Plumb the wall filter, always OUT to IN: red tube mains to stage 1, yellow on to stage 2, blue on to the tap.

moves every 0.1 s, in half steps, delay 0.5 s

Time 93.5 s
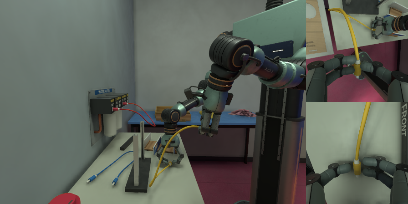C508 R520603421499599490401500517019t500481630i512516631m488516630e581510467 L540540363490591540519463591007t500514630i512491630m488489631e617497373

Rt500502498i500498499m500497499
Rt500508495i500493496m500492496
Rt500514492i500490493m500488494
Rt500514492m500488494
R502490502i500489494 L502496500
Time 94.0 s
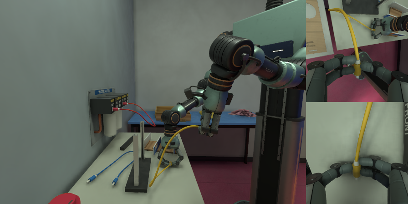C508 R520603421498599490401500517010t500484630i512511631m488513631e581509467 L540540363490591540519463591007t500514630i512491630m488489631e617497373

R502476502500498502500 L502492500
R500454500500492502500t500513492 L502488498498506500500
R498428498502480502500 L501482494494514501500
R491416498502464502500 L498478488491526504500
R485416497502446502500 L494478483487540505500
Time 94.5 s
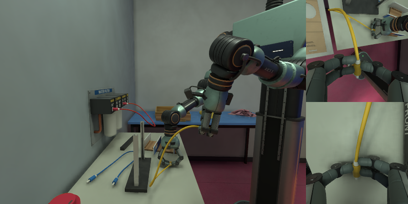C508 R520603421499599490401500517008t500486629i512509631m488511631e581510468 L540540363490591540519463591007t500514630i512491630m488489631e617497373

R480422494501436504500 L494478481483552508500
R480434492501434506500 L496482480484558510500
R480440494502434508500 L500486480482562510500
R482440493500436508500 L504488481482564512500
R487440495497442507500 L507488482485564515500
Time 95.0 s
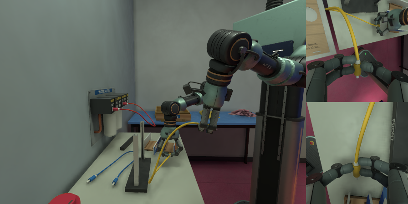C508 R518585421499600491401498490008t500486629i512509631m488511631e585512469 L539535360496594535537469587007t500514630i512491630m488489631e614492372

R489440494497446507500 L507488484487564515500
R490436492495448507500 L509492486487566517500
R492434489496450509500 L511494485488566519500
R494434489494452509500 L513494485488564519500
R495432487494454509500 L514492489488566519500
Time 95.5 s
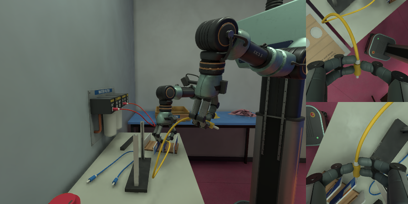C508 R513569419498599490423492437008t500486629i512509631m488511631e582510467 L538532354501598520582487556007t500514630i512491630m488489631e610489373

R497430486494454511500 L513492491488566521500
R501430484492452512500 L513492495490566522500
R505434483492450512500 L514490499493566524500
R507436482491448514500 L515488505493566526500
R507440482488446513500 L516484509493562528500
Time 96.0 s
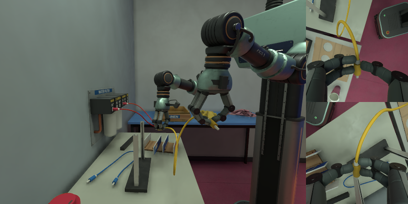C508 R510554416496599484456484412008t500486629i512509631m488511631e580508466 L540531350495599511600504506007t500514630i512491630m488489631e614494376

R507442484488446513500 L517480511493560528500
R506444489490452510500 L515480511495552524500
R505454493493468506500 L510484510497532515500
R501468496496484503500 L507488505498516509500
R500484498498494500500
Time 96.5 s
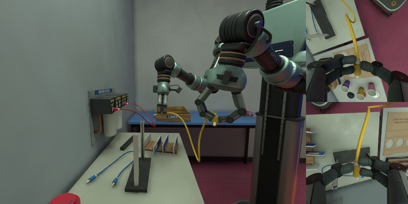C508 R510536411494597475502475403008t500486629i512509631m488511631e578507464 L543529349479597511582524448007t500514630i512491630m488489631e622503377

hold
R502498502 L502498502502500500500
hold
hold
B501499498
